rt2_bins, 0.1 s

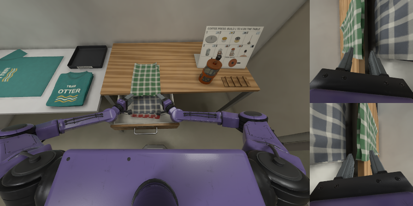R 509 -33 861, 81 50 -31, 27 16 95, 42. L 506 175 862, 81 -44 -38, -34 18 -93, 42. Base. Head 0 62. Camera 114 0 1521, 47 0 -88, 0 -100 0

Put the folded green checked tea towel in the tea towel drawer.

0 128 128 127 128 128 128 140 128 128 127 128 128 128 141 128 128 128 128 128
